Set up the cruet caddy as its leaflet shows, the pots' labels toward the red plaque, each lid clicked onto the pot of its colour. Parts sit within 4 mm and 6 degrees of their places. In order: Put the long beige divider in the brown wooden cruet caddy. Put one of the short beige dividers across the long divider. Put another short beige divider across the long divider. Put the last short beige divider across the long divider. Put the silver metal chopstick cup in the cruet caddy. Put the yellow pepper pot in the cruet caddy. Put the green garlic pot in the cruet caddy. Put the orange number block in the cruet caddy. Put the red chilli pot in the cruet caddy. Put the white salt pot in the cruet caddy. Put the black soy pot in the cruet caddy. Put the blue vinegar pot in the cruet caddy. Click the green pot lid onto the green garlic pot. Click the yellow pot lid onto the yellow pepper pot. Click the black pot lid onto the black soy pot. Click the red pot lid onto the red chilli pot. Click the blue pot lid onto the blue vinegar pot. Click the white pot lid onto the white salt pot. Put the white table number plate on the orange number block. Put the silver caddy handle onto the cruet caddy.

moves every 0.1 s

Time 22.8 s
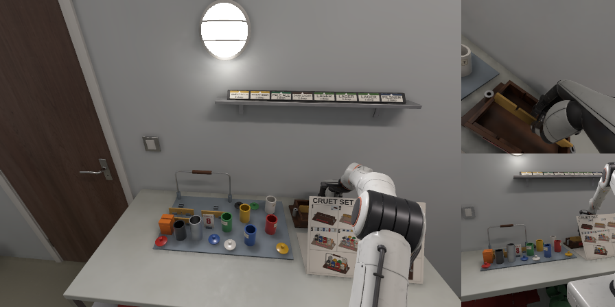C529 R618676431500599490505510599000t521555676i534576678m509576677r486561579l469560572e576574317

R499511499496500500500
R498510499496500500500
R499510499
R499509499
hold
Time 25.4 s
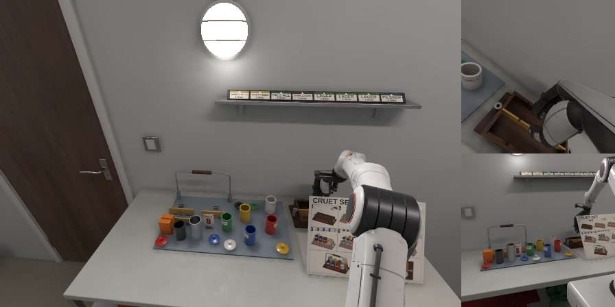C529 R607663431500599487506513599019t521546676i534587678m509587678r486557594l469555584e571569316

R454487499
R450493499501500500500
R448497500501500500500
R448499499502500500500
R448499499
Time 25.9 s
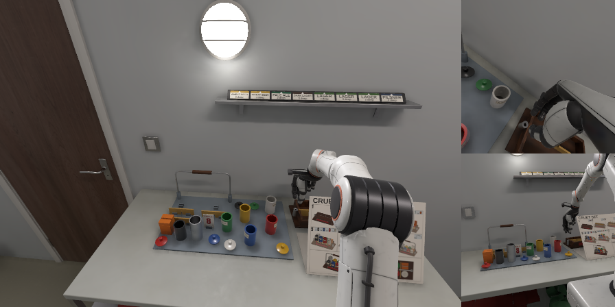C529 R580660431500600490506510599019t521546676i534587678m509587678r486557594l469555584e559559311

R448499499501500500500
R448498500502500500500
R447499499
R448499499502500501500
R448500499
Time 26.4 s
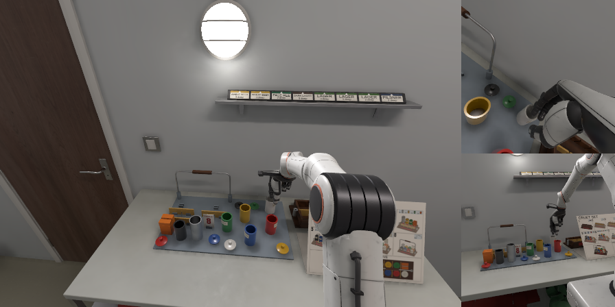C529 R551660431500600493506507600019t521546676i534587678m509587678r486557594l469555584e547555307

R449499499501500500500
R449499499502500500500
R448499499502500500500
R449499499502500500500
R448499500
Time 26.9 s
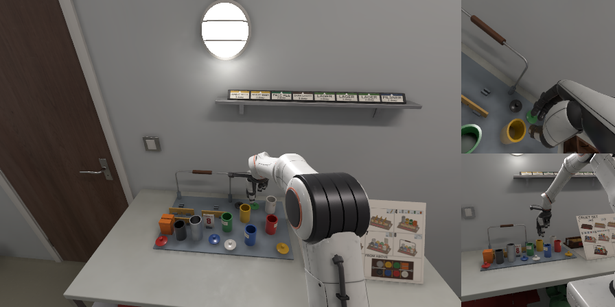C529 R522660432500600497507503600019t521546676i534587678m509587678r486557594l469555584e537554306

R448499499502500500500
R450499499
R449499499502500501500
R448499500502500501500
R449499499502500500500
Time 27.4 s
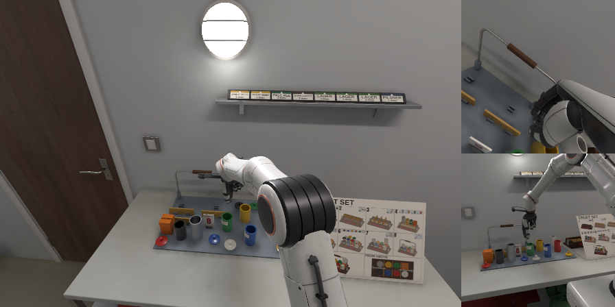C529 R493660432500600500507500600019t521546676i534587678m509587678r486557594l469555584e526556307

R449500499502500500500
R450499499502500500500
R448499499502500500500
R448499499502500500500
R449501500502500501500
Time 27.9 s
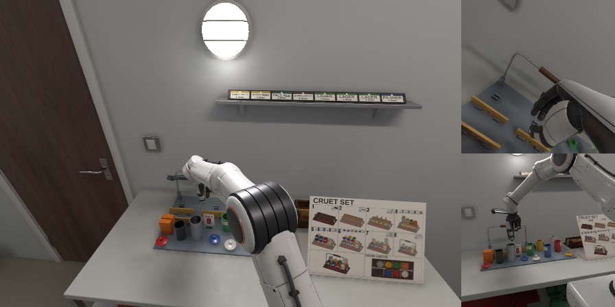C529 R465660432501600503508497600019t521546676i534587678m509587678r486557594l469555584e513563310

R452503500503500501500
R456506499
R463508498502500500500
R474511499
R485513499
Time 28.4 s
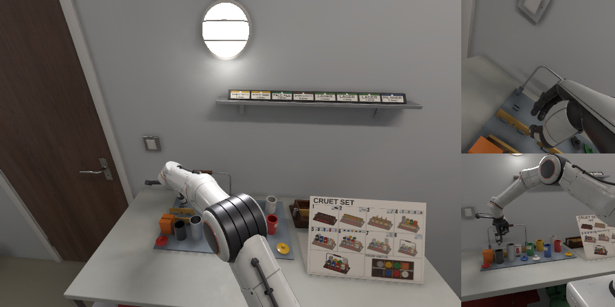C529 R445665433501600505508495600019t521546676i534587678m509587678r486557594l469555584e502573313

R493513499
R498511499
R501508499
R501505499
R501503499
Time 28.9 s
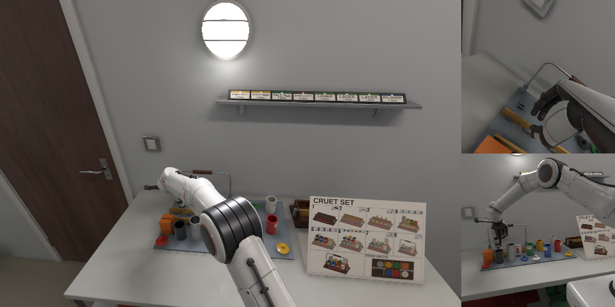C529 R444670433501600506508494600019t521546676i534587678m509587678r486557594l469555584e501576314

hold
hold
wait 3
R502499499
R503499499
hold
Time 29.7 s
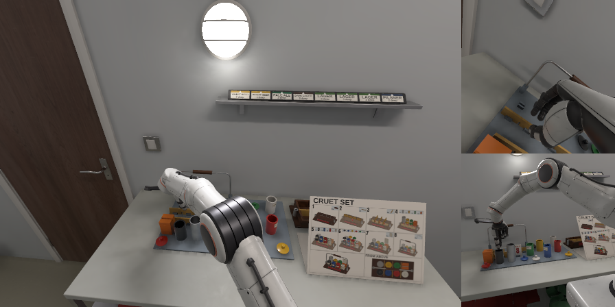C529 R444671433501600506508494600019t521546676i534587678m509587678r486557594l469555584e501576314

hold
hold
R501509499
R501520499
R502522499
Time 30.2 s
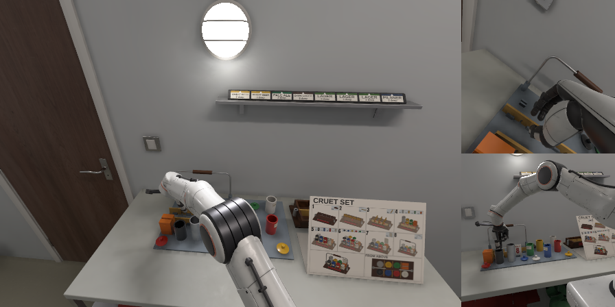C529 R444677433501600505508495600019t521546676i534587678m509587678r486557594l469555585e500577315

R502515499
R501506499
R501502498
hold
hold
Rt500502500i500497500m500497500
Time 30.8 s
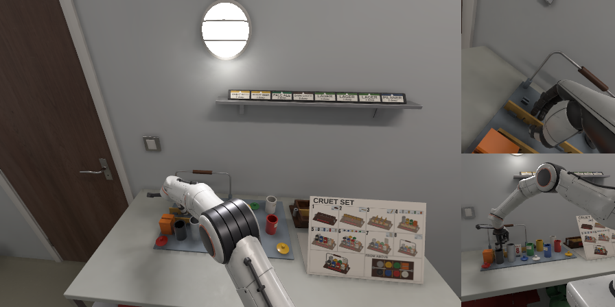C529 R444680433501600506508494600019t521546676i534587678m509587678r486557594l469555585e500579316

Rt500505500i500495500m500495500
Ri500494500m500495500
R501499499t500504500i499494500m500495500
Rt500504500i499494500m500495500
Rt500504500i500494500m500495500
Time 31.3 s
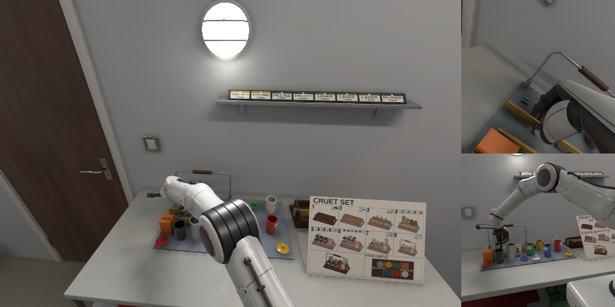C529 R444680433501600506508494600004t521553677i533578678m509579678r486557594l469555585e500579316

Rt500504500i500494500m500494500
Rt500502499i500497499m500498499
Rt501510496i498495497m500496497r500501497l501500498
Rt502518493i498492496m499494495r500500496l501501496
Rt502520493i498491496m499492496r500500496
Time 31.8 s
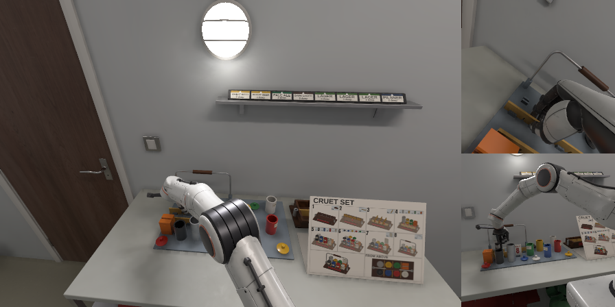C529 R444680433501600506508494600000t521555676i534576678m509576677r486557591l470556582e500579316

Rt502518494r500500496l501501496
Ri497490496r500500496l501501497
Rr500500496l501501497
Rr499501496l500501497
hold
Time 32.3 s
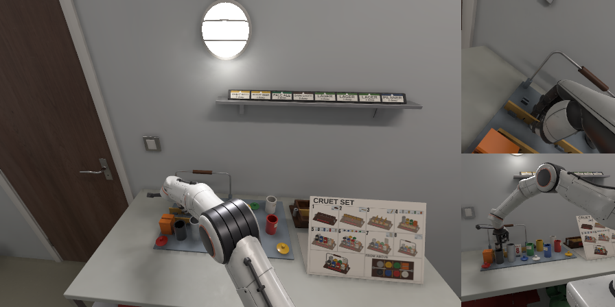C529 R444680433501600506508494600000t521555676i533576678m508576677r486557585l470558576e500579316

R501497499r500501496l500501497
R501493499
R501488499r500501497l500501497
R501484499
R501483499r499502498
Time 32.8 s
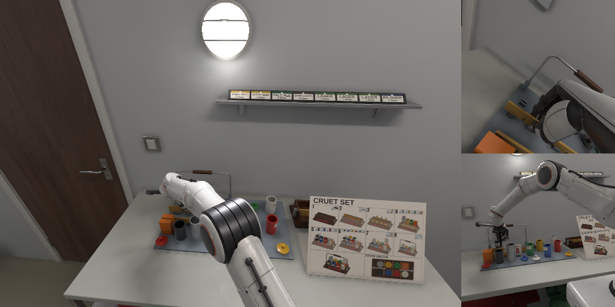C529 R444675433501600506508494600000t521555676i533576678m508576677r486558581l469559573e500577315

R500488499
hold
R501499499r500502499
hold
hold
